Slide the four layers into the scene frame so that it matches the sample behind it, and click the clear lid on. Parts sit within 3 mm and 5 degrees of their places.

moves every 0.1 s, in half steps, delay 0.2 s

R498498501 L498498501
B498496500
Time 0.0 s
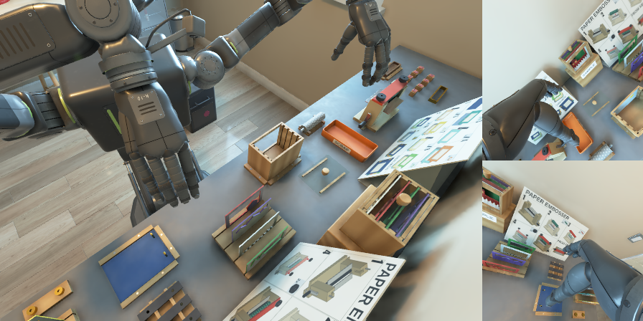C553 R475582310500600500546500411096t515488623i521606624m504606625r487607622l472604602e390551306 L568585387500600500454500589096t515512623i521394624m504394625r487393622l472396602e533581467

B491486500
B483472500
B476461499
B473454499
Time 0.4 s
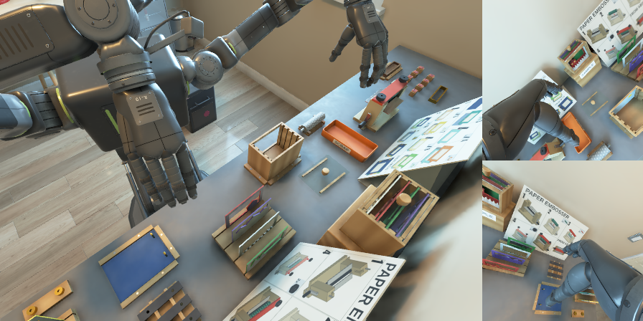C553 R467583311499600500546501411096t515488623i521606624m504606625r487607622l472604602e383551306 L560586388499600500454500589096t515512623i521394624m504394625r487393622l472396602e526581467

B471452499
B474457500
B480467500
B487479500
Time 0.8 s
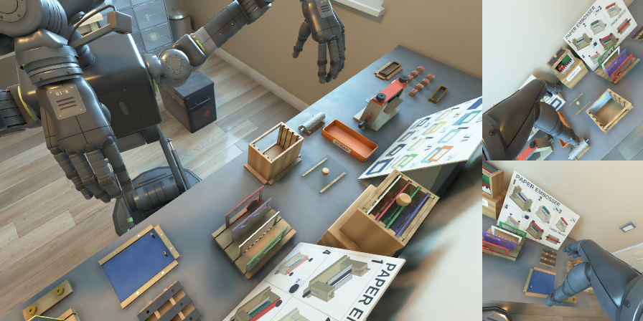C553 R444582312500600500546500411096t515488623i521606624m504606625r487607622l472604602e361551308 L537584389500600500454500589096t515512623i521394624m504394625r487393622l472396602e504581469

L508502498
hold
hold
R499500498
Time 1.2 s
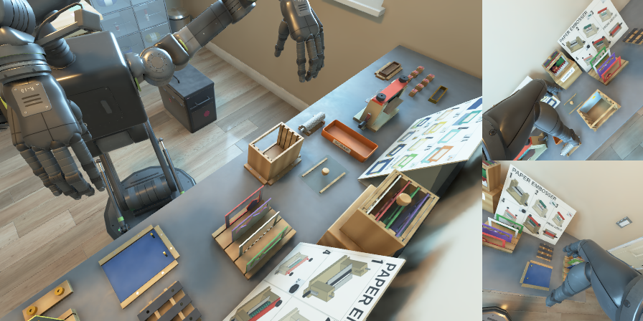C553 R440582313500600500546500411096t515488623i521606624m504606625r487607622l472604602e355551308 L533585389500600500454500589096t515512623i521394624m504394625r487393622l472396602e498581469

hold
hold
hold
hold
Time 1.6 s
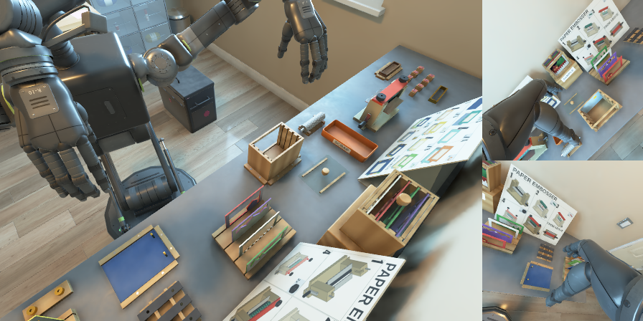C553 R440582313500600500546500411096t515488623i521606624m504606625r487607622l472604602e354551308 L532585389500600500454500589096t515512623i521394624m504394625r487393622l472396602e498581469

hold
hold
hold
hold
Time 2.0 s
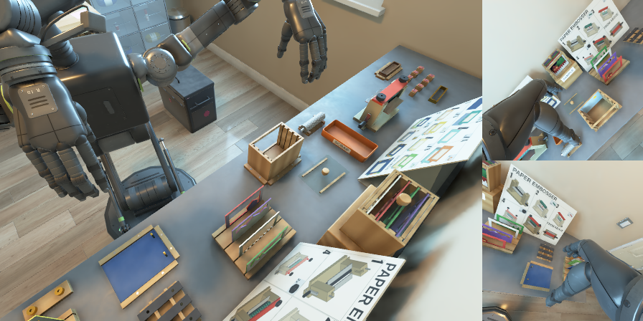C553 R440583313500600500546500411096t515488623i521606624m504606625r487607622l472604602e355551308 L533585389500600500454500589096t515512623i521394624m504394625r487393622l472396602e498581469

Li499500500m500510500r500504501
Li497500500m500534493r500524499l501512505
Li495500500m501554471r501557481l505543504
Li495500500m502547457r502558455l507562480
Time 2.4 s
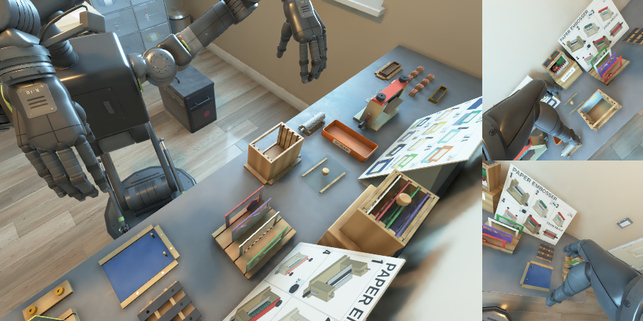C553 R440582313500600500546500411096t515488623i521606624m504606625r487607622l472604602e355551308 L533585389500600500454500589096t515512623i520394624m504409624r487402623l472399604e498581469

Lm502525463r503536451l505548456
Lm501507481r501510470l503520459
Lm500502493r501501490
Lm500500495l500499492
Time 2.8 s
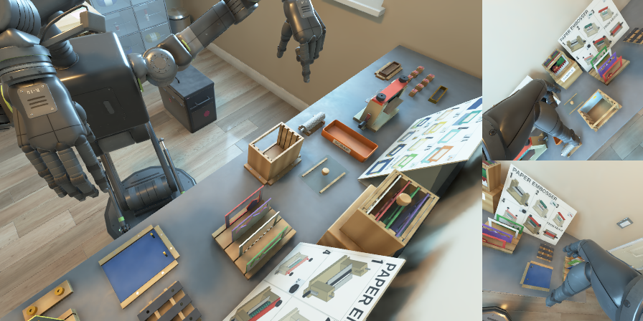C553 R440582313500600500546500411096t515488623i521606624m504606625r487607622l472604602e355551308 L533585389500600500454500589072t515512623i515395624m506456579r490460572l479462568e498581469

Lm500500496r500500498
Lr500499496
R498500499500498500500 L496500495t500496501i500510502
R495504497500496500500 L494508485500498500500t500490502i500516502
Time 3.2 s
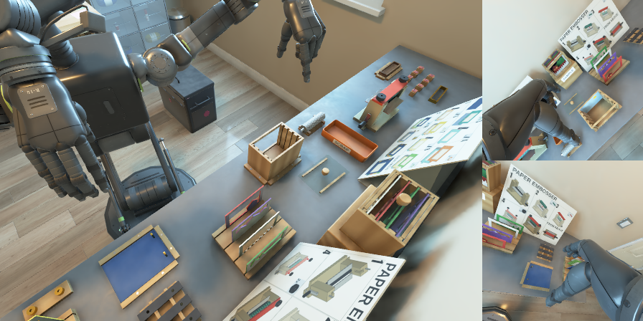C553 R440582313500600500546500411096t515488623i521606624m504606625r487607622l472604602e355551308 L533585389500600500454500589072t515512623i515395624m506456574r490460569l479461560e498581469

R490512493500490500500 L487516470499496498500t500489501i500515501r500500499
R481522485500480500500 L481524457499494498500t500487500i500511500
R474532481500472500500 L478530444498492499500t500490500i500511500
R471536477499468498500 L477536436498490499500t500489500i500511500
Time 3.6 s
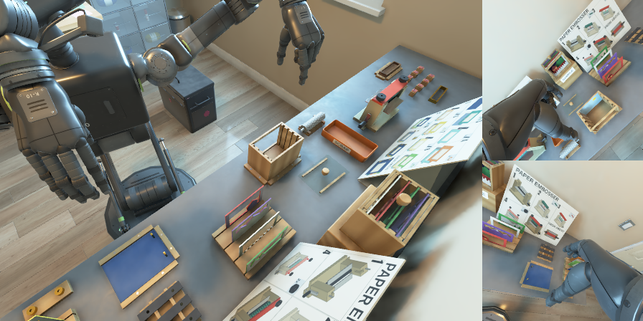C553 R438585311500600500552500415096t515488623i521606624m504606625r487607622l472604602e352554306 L531588384501600500452501588050t515499625i515413626m506456574r490460566l479461560e499581468

R470538475499466498500 L476540430498490499500t500488500i500511500
R470538475502466499500 L474540431498490499500t500490500i500512500
R471540477502466499500 L473542429498490499500t500490500i500513500
R473538479500466500500 L473542429498490499500t500491500i500506500
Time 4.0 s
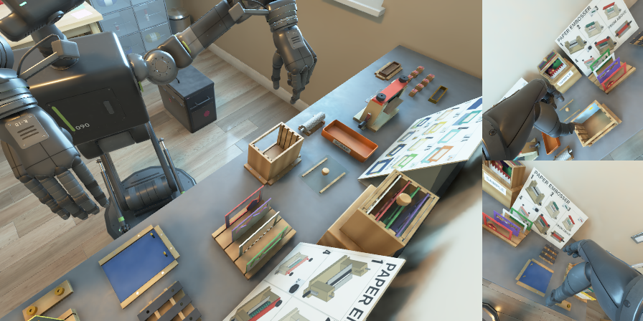C553 R433593307500600500570500429096t515488623i521606624m504606625r487607622l472604602e342562298 L527596371501600499446502584029t515485625i515427626m506456574r490460566l479461560e501578463

R476530480500470500500 L475540428498490499500t500490500i500505500
R479522485500478500500 L476540430496490499500t500495499i500503499
R485516490500486500500 L474540431495490497500t501489497i502515496m500500499r500500498l500499498
R490510495500490500500 L474540431495490497500t500497500i500501500m500500501r499500500l500499500
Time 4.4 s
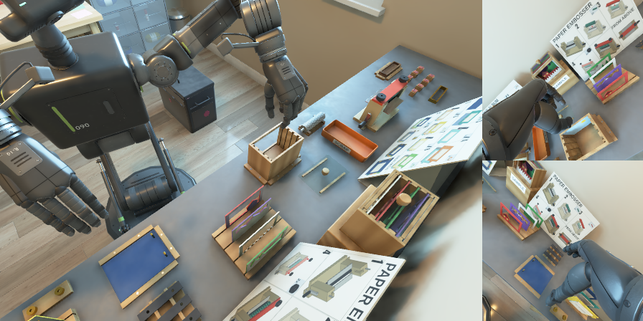C553 R429599302500600500583500444096t515488623i521606624m504606625r487607622l472604602e334571293 L522605356502600498440503580014t515475624i515435626m506456574r490460566l479461560e502569455

R493504498 L474540431497490497500t499498501m500500501
L476540430498490499500t499502501i499495501r500500501
L473540429496490499500t500499500i500498500
L474540431496490499500
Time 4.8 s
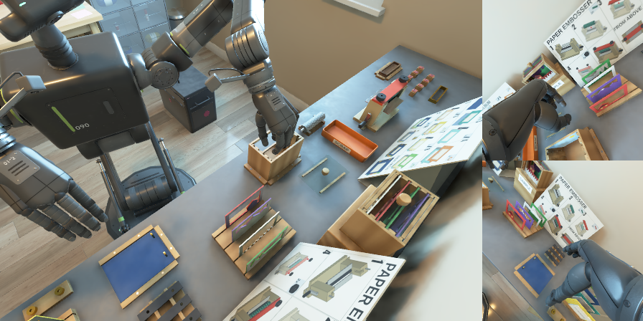C553 R427601302500600500586500448096t515488623i521606624m504606625r487607622l472604602e333573293 L518614342504600497435505576009t515471624i516438625m506456575r490460566l478460560e501559442

L474540431495490497500t500499500
L473538429497490497500i499499500e503488408
L474540432498490499500e516512412
L476546438498490499500e527530419
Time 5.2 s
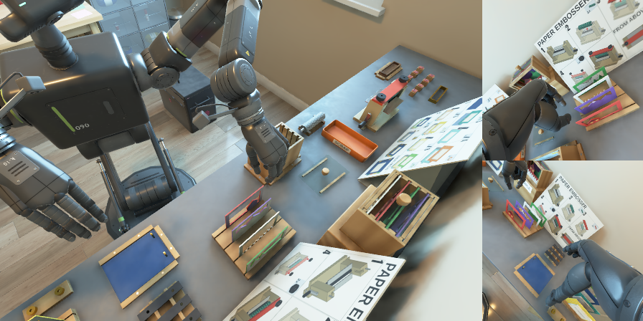C553 R427601302500600500585500448096t515488623i521606624m504606625r487607622l472604602e333573293 L512623326505600495430507571009t515470624i515437625m506456575r490460566l478460560e500553424

L482552451496490499500e528540432
L486556467e531550447
L493556481e525544464
L496544493e514528477
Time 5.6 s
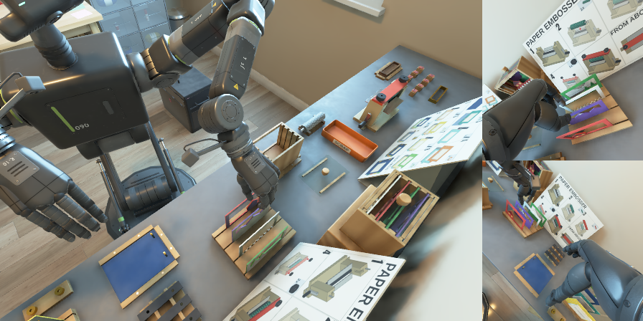C553 R427601301500600500585500448096t515488623i521606624m504606625r487607622l472604602e332573293 L510633317506600494426508567009t515470624i515437625m506456575r490460566l478460560e506560410

L498534499
L498522501
L498514501
L498508501
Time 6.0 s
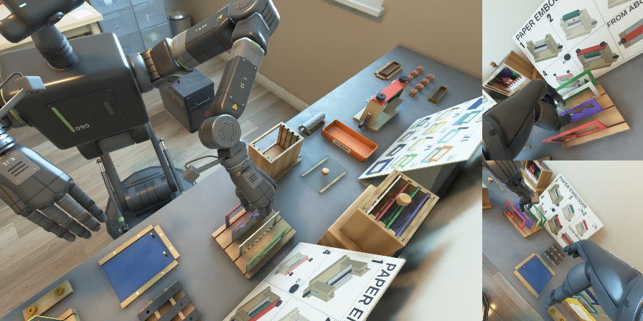C553 R427601302500600500585500448096t515488623i521606624m504606625r487607622l472604602e332573293 L509641316506600494426508567009t515470624i515437625m506456575r490460566l478460560e508564407

hold
L499500502
hold
hold
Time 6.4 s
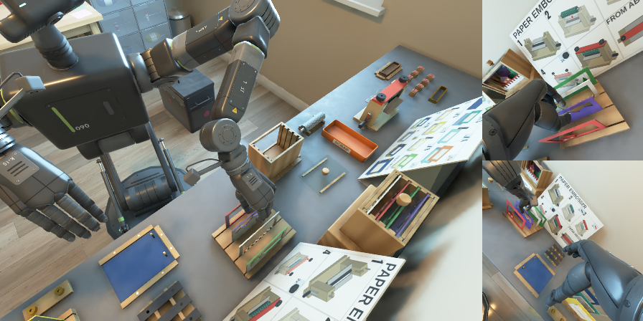C553 R427601302500600500585500448096t515488623i521606624m504606625r487607622l472604602e332573293 L509642316506600494426508567009t515470624i515437625m506456575r490460566l478460560e508564406

L498496501
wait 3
R497496503 L496494501
hold
hold
R496498501
hold
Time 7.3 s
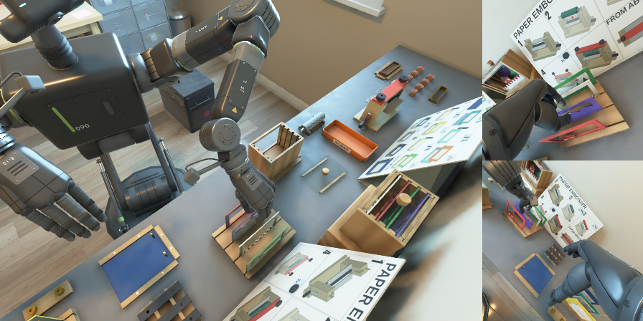C553 R427601302500600500585500448096t515488623i521606624m504606625r487607622l472604602e332573293 L509642316506600494426508567009t515470624i515437625m506456575r490460566l478460560e508564406

Lt500499500
Lt500495500i500504500
hold
Lt500496500
Lt500496500i501504500
Lt500496500
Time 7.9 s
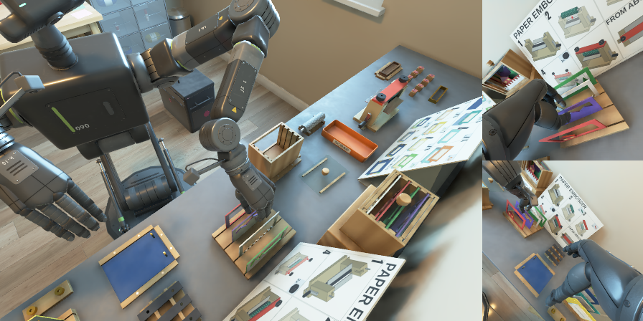C553 R427601302500600500585500448096t515488623i521606624m504606625r487607622l472604602e332573293 L509642316506600494426508567003t515466624i516440625m506456575r490460566l478460560e508564406

Lt500496500i501504500
Lt500496500i500504500
Lt500496500i500504500
Lt499496500i500504500
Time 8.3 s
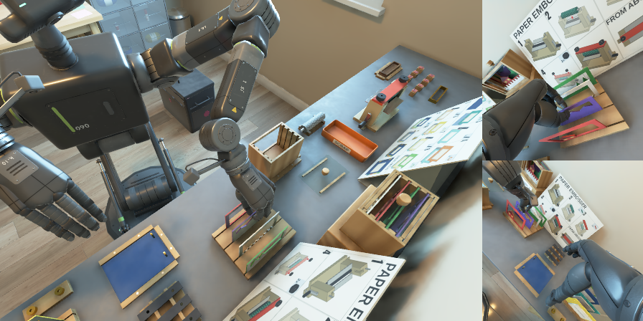C553 R427601302500600500585500448096t515488623i521606624m504606625r487607622l472604602e332573293 L509642316506600494426508567000t515461624i517444625m506456575r490460566l478460560e508564406

Lt500497499i500503499m500500499r500500499l501500499
Lt501495498i501505498m500500497r500500497l501500498
L499496502l501500497
L499480502t500493498i501507498m500500497r500500497
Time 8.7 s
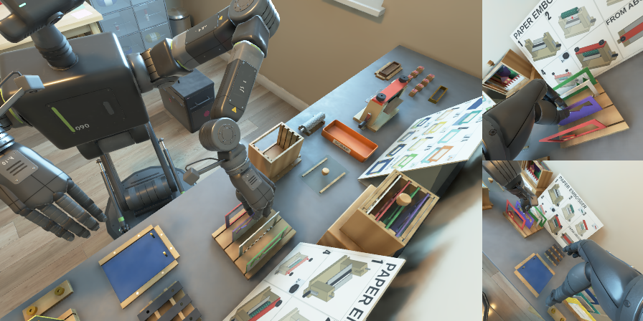C553 R427601302500600500585500448096t515488623i521606624m504606625r487607622l472604602e332573293 L509642316506600494426508567000t515460625i516446626m506456574r490460566l479460559e508564406

L496456501t500493498m500500497r500500497l500500498
L496424501m500500497r500500497l500500498
L498400501
L500386506t501493498m500500497r500499498l500499498
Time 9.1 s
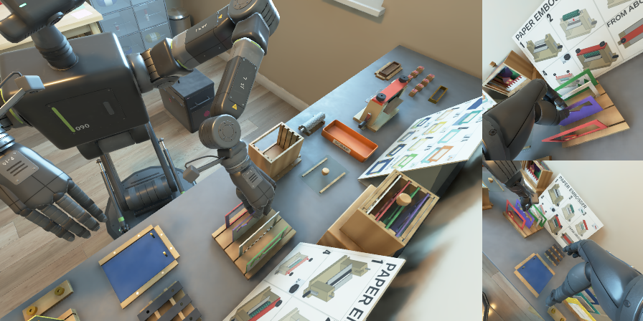C553 R427601302500600500585500448096t515488623i521606624m504606625r487607622l472604602e332573293 L509635316506600494426508567000t515460624i516446626m506456570r490460561l479460556e507562409

L504386515
L516404541502500499500
L531428570503500497500
L542460594
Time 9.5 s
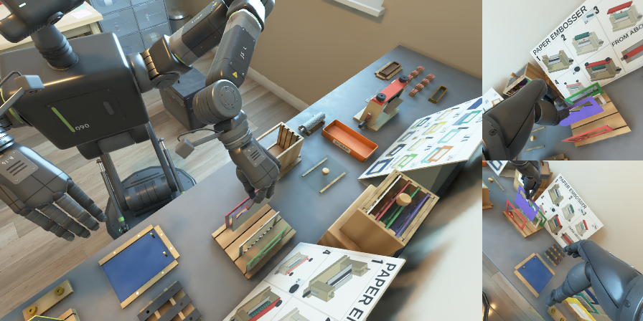C553 R427601302500600500585500448096t515488623i521606624m504606625r487607622l472604602e332573293 L510614320506600494426509567000t515459625i516446626m506456567r490459560l478459554e504557417

L547484605503500497500e526558599
L548496609503500497500
L548500607505500496500
L545500606
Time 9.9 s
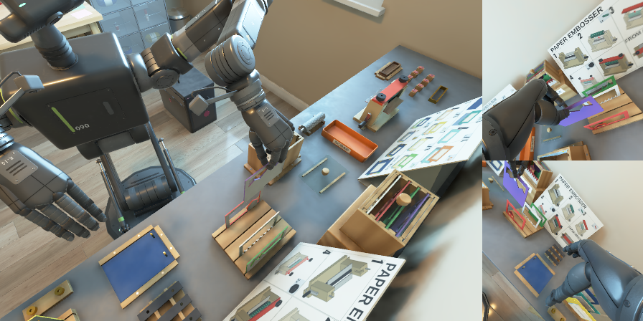C553 R427601302500600500585500448096t515488623i521606624m504606625r487607622l472604602e332573293 L520609340508600495426509567000t515459625i516446626m506456567r490459560l478459554e508567437

L546500608505498496500
L544500602505500494500
L539502591
L527510565
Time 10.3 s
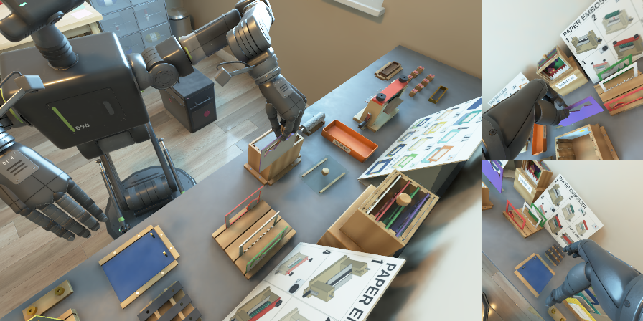C553 R427601302500600500585500448096t515488623i521606624m504606625r487607622l472604602e332573293 L528609358510600497426509567000t515459625i516446626m506456567r490459560l478459554e512591452

L515518539504498499500
L506516519
L500510508
L499504502
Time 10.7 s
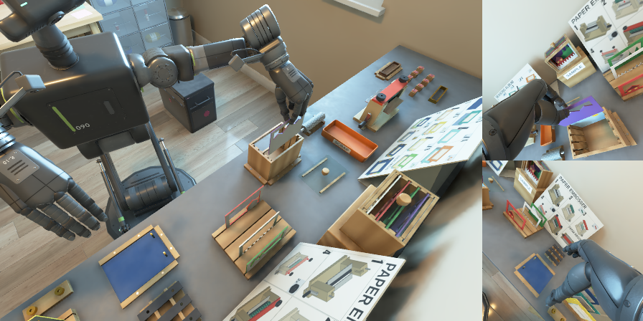C553 R427601302500600500585500448096t515488623i521606624m504606625r487607622l472604602e332573293 L533612370511599498427509567000t515459625i516446626m506456567r490459560l478459554e514611451

hold
hold
hold
hold
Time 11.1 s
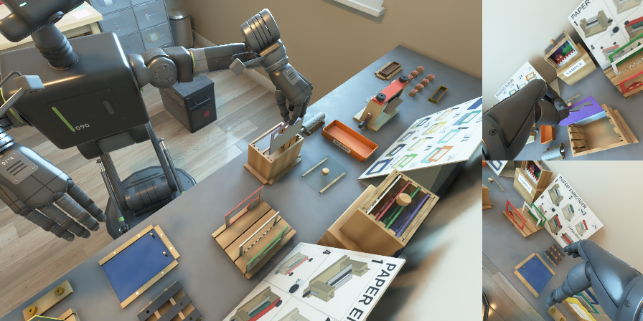C553 R427601302500600500585500448096t515488623i521606624m504606625r487607622l472604602e332573293 L533613370511599499426509567000t515459625i516446626m506456567r490459560l478459554e514612451

L496500501499500498500
L496506501499500496500
L496508501499500496500
L496508501
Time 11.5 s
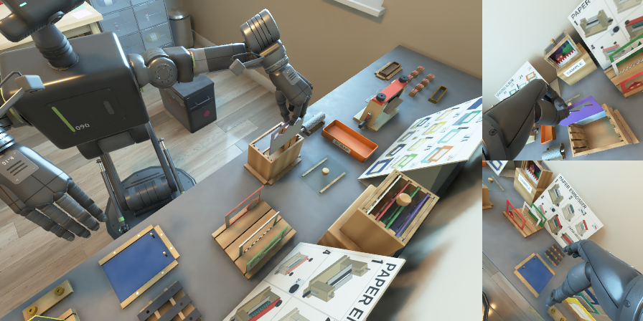C553 R427601302500600500585500448096t515488623i521606624m504606625r487607622l472604602e332573293 L533614370512599499426510567000t515459625i516446626m506456567r490459559l478459554e514614450

L496506499
L495508497
L495508497
L493508498
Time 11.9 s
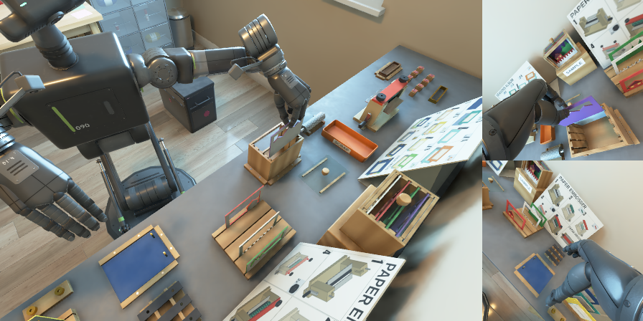C553 R427601302500600500585500448096t515488623i521606624m504606625r487607622l472604602e332573293 L533616369513599499426510567000t515459625i516446626m506456567r490459560l478459554e514617450

L493508498e499506502
L496508499e497504505
L498508501e498510501
L499506502
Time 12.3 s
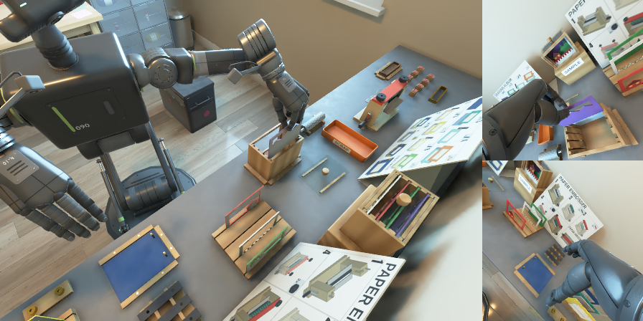C553 R427601302500600500585500448096t515488623i521606624m504606625r487607622l472604602e332573293 L532618369513599499427511567000t515459625i516446626m506456567r490459560l478459554e514618450

L496506501
L496502501
hold
hold
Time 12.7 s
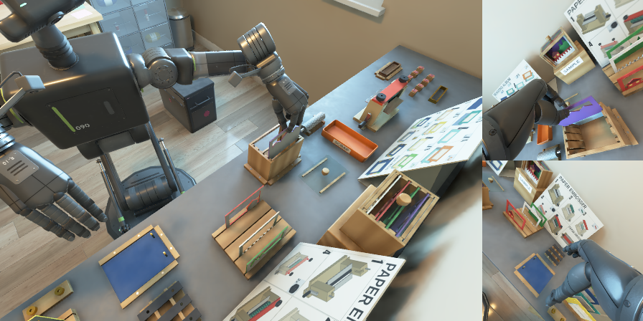C553 R427601302500600500585500448096t515488623i521606624m504606625r487607622l472604602e332573293 L532620369513599499426510567000t515459625i516446626m506456567r490459560l478459554e514620450

L501506504497500503500
L504518505495500506500
L506528507494500508500
L504530507493500506500
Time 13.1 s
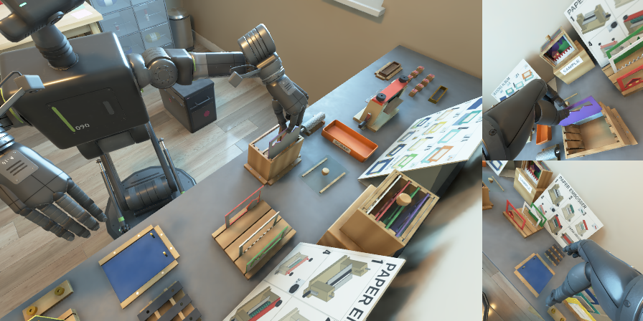C553 R427601302500600500585500448096t515488623i521606624m504606625r487607622l472604602e332573293 L533622370510599496426510567000t515459625i516446626m506456567r490459560l478459554e513624449

L502534506
L499540504498500501500
L498546501
L498548501
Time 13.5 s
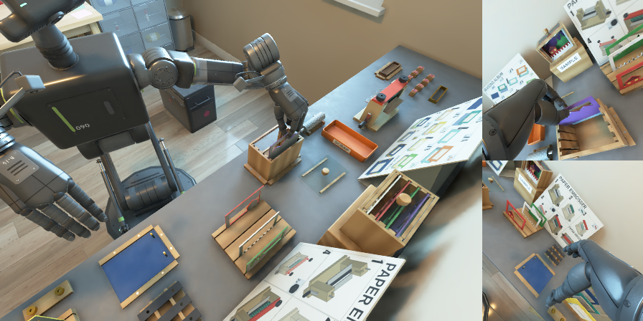C553 R427601302500600500585500448096t515488623i521606624m504606625r487607622l472604602e332573293 L534629370508599494426510567000t515459625i516446626m506456567r490459559l478459554e510635448

L498540501500500500500
L496528501
L496512501
hold
